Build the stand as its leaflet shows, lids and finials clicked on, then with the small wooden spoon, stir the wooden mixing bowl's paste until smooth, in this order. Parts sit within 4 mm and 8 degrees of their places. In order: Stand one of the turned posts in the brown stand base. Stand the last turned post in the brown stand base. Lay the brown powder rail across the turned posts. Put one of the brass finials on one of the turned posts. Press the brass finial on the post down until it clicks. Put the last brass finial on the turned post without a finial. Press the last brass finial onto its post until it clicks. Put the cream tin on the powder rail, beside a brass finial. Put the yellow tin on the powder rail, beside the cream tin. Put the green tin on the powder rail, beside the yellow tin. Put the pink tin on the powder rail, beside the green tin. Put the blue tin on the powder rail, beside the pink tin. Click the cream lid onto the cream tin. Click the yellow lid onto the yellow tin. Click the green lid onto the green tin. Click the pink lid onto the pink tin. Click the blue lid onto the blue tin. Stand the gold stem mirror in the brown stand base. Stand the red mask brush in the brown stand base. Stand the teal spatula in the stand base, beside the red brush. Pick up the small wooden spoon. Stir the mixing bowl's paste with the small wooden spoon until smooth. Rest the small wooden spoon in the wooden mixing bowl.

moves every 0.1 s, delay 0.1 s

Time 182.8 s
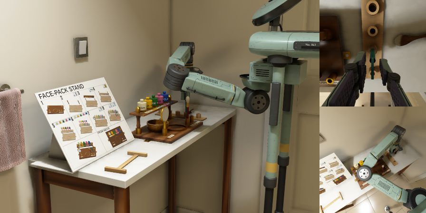C513 R533602767500600500548500588022e515564682

hold
hold
hold
hold
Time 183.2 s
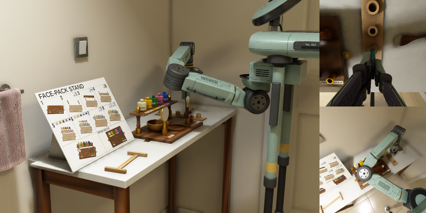C513 R533602767500600500548500588004e515564682

hold
R500499500
R500491500
R500481500
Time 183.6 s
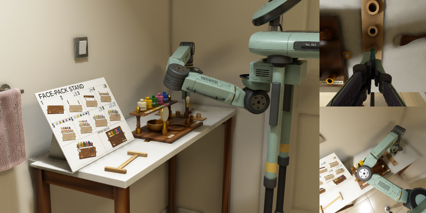C513 R533601767500600500548500588003e515564682

R500470500
R500466499
R501472494500494500500
R501482489500488500500
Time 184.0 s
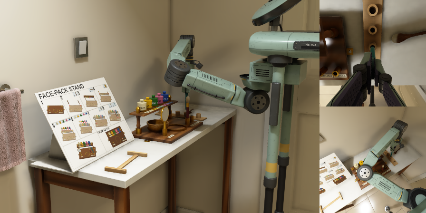C513 R533589767500600500548500588003e517558683

R501492486500483500500
R501498486500481500500
R502501485500480500500
R502501484500480500500
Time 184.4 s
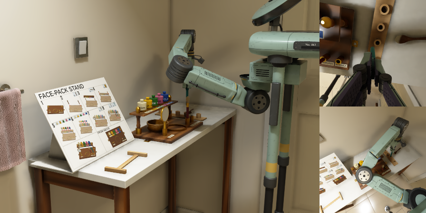C513 R534586761500600500525500597003e519554676

R502502484500480500500
R501502485500480499500
R501502485500481499500
R502501484499481500500e510490481
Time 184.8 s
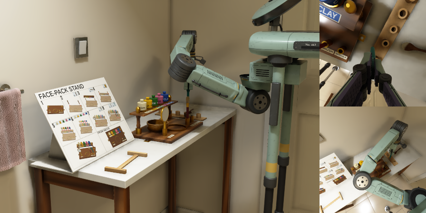C513 R534587755500600501497499600003e522552668

R502501484499480500500
R502502484500480500500
R501502484500480500500
R501502484500480500500
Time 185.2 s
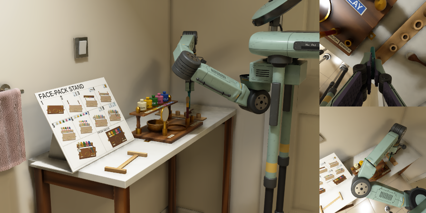C513 R535588748500600500469500595003e526549660

R502501484500480499500e508497482
R502502484500480500500e502507485
R501502484500480500500e502508486
R501502484499480500500
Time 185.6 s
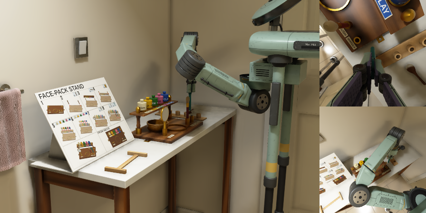C513 R536589742500600501444499583003e528550653

R502501484499480499500
R502502484500480500500
R502502485500481500500
R501501486500482500500e508501485
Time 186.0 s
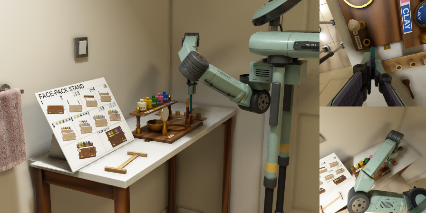C513 R536589735500600500422500563003e534548646

R501501489500486500500e501508491
R501501492500490500500e498510494
R500501496
hold
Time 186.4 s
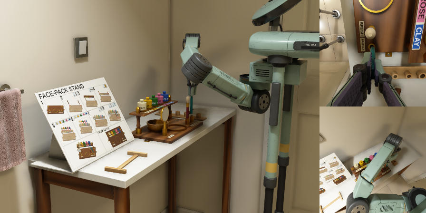C513 R537590731500600500412500548003e534550643

R500500500
hold
R500501500
R500504500
R501508500
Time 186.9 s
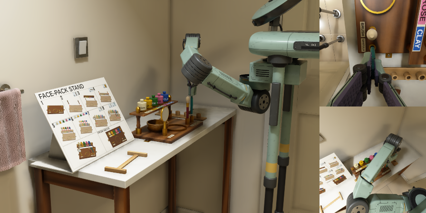C513 R537590731500600500412500548003e534551643

R501510500
R500509500501500500500
hold
R500502499
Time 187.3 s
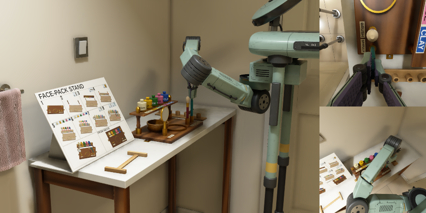C513 R537594731500600501412500548003e533552642

hold
R500500500
R500501500
R500506500
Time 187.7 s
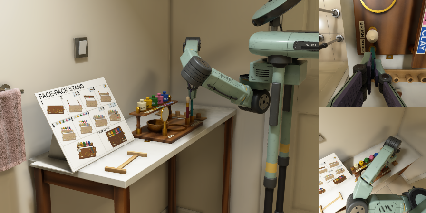C513 R537594731500600501412499548003e533552642

R500512500
R500515500
R500514500500500500512
R500509500
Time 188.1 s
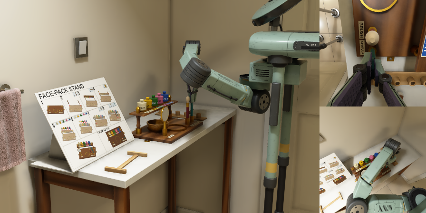C513 R537599731500600501412500548004e532555642

hold
hold
R500498500
R500490500
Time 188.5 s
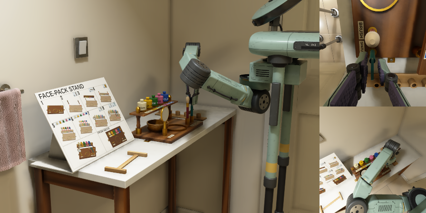C513 R537600731500600501412500548018e532555642

R500481500
R500471500
R500467502500500500508
R501470514500499500500
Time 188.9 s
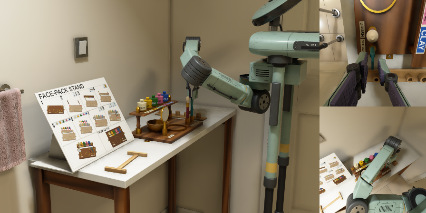C513 R537589731500600501412499548019e534551643

R502482529499497500500
R503501542499496500500e480494543
R504518548500496500500e474506548
R504527551501496500500e470518552
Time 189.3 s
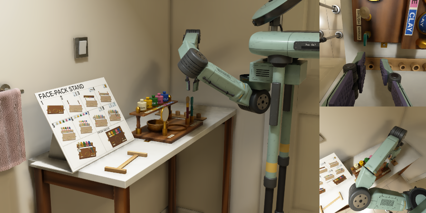C513 R538588746500600500410500544026e527548658

R504528552500495500500e477514552
R504528551501495500500
R504528551501495500500e487513549
R504528552501495500500e486521553
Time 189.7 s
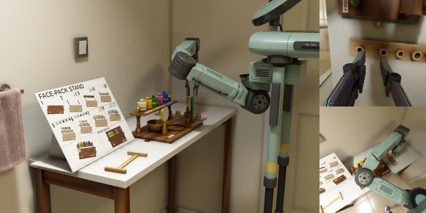C513 R540599767500600500407500538026e520552680

R504529551501496500500e491519551
R504530552501496501500e497513550
R504529551501495501500e501511549
R504527550501495501500
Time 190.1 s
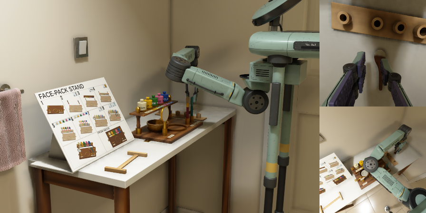C513 R541610787500600499405500532026e518558701

R504526547501496500500
R503520536501497500500
R502514525
R501508512
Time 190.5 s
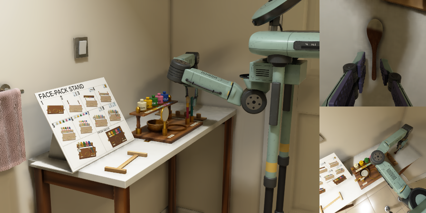C513 R543619803500600499404501528026e520562715

hold
hold
hold
R500505501
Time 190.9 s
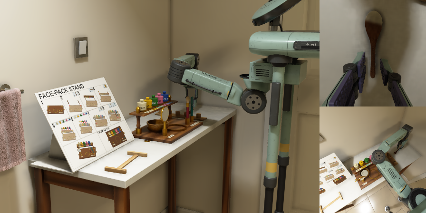C513 R543619804500600500404500528026e520563716

R500510501
R500514500500501500500
R500513500
R500512500
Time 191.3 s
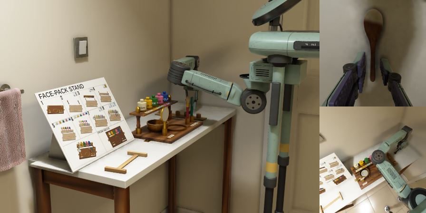C513 R543624804500600500404500528026e520565716

R500510500
R500506500
hold
R499502500500500500490
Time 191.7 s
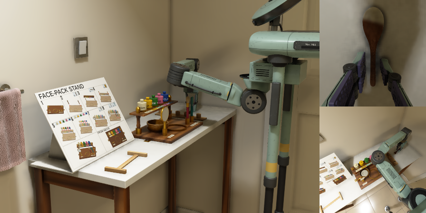C513 R543626804500600500404500528026e519566716

R499502500500500500490
R500502500500500500490
R500502500500500500479
hold
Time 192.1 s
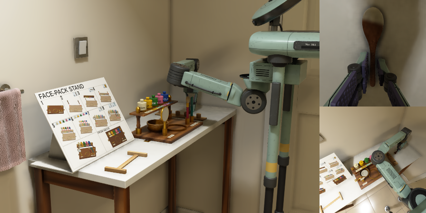C513 R543626804500600500404500528013e519566716

hold
hold
hold
hold
